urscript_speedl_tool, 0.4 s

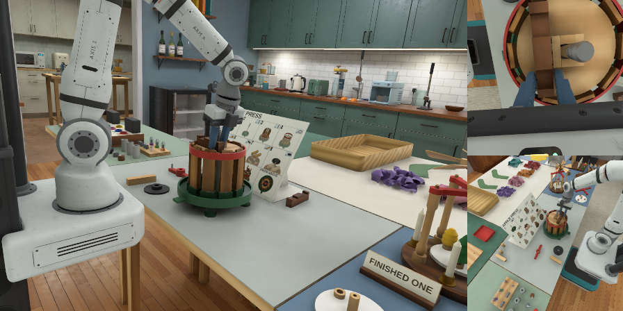R -34 222 922, -17 96 20, 76 0 65, 26. Base. Camera 428, 2 26 96, 100 -7 0

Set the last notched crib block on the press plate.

speedl(in_tool([0.008, 0.001, -0.033, 0.00, 0.00, -0.01]), a=5)
rq_move(171)
set_base([0.000, 0.000, 0.000])
